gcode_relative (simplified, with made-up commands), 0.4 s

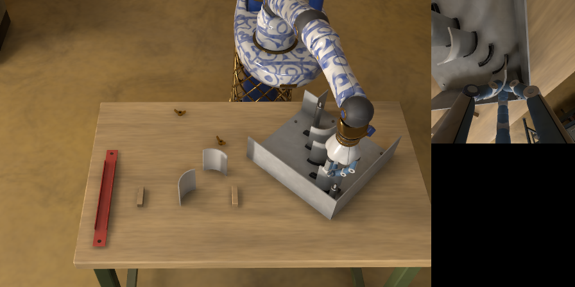R 678 104 985, -3 -1 -100, 100 6 -3, 0, tips 0 -9 146, 5 3 145, -6 3 146. Base. Camera 1486 -238 2141, -62 1 -79, 1 100 1

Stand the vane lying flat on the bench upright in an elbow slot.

G91 G1 X1.5 Y-0.3 Z-12.0 A0.0 B0.0 C0.0 S13.4
